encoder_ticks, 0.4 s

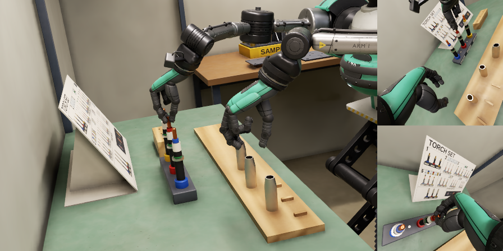R joints 106 -3 -93 48 62 -94 90, 648 3 170, 0 0 -100, 75 -66 0, 0, tips 14 39 124, 24 52 125, 6 52 124, -10 42 56, -22 42 51. L joints 125 74 -110 106 98 -58 1, 523 289 180, 0 1 -100, -87 50 1, 34, tips 15 -22 124, 24 -71 125, 6 -71 125, -10 -40 66, -21 -39 59. Torso joints 248. Base. Camera 774 1107 519, -15 -93 -32, -97 20 -12
3250,2011,986,2590,2754,979,3074,0,14,39,124,24,52,125,6,52,124,-10,42,56,-22,42,51,3468,2888,801,3249,3164,1384,2062,34,15,-22,124,24,-71,125,6,-71,125,-10,-40,66,-21,-39,59,248,0,0,2048

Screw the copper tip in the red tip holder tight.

3242,1928,989,2448,2748,936,3114,9,15,34,124,25,60,125,6,60,125,-10,40,63,-21,39,57,3467,2887,801,3248,3164,1385,2062,34,15,-22,124,24,-72,125,6,-71,125,-10,-41,65,-22,-39,59,248,0,0,2048
